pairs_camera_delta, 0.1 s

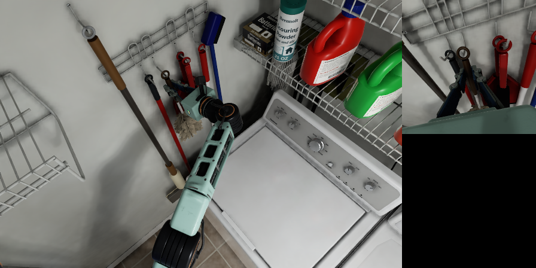R -101 -164 892, -65 -43 63, 71 -65 28, 18. Camera 1177, -13 -49 -86

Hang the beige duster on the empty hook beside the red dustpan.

position x=-3 y=-2 z=+4 rotation rx=+2.4 ry=-1.8 rz=+0.7 grip=-18
